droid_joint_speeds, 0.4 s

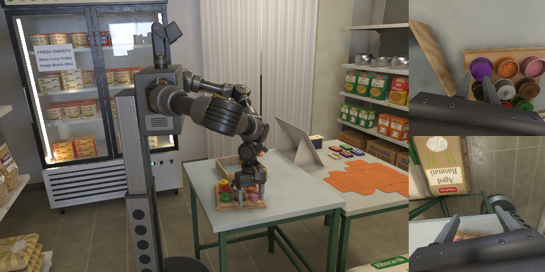R joints 92 57 -119 119 -65 -12 37, 401 -382 176, 0 0 -100, -93 -37 0, 80. L joints 75 2 -110 86 -68 -13 -21, 449 27 89, 0 0 -100, -26 -96 0, 28. Torso joints 925. Camera 255 -1410 786, -2 95 -31, 100 0 -5

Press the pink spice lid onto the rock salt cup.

[0.00, 0.01, 0.00, -0.01, 0.01, 0.00, -0.01, 0.27, 0.07, 0.55, -0.06, 0.68, 0.01, -0.18, 0.08, 0.71, 0.001]
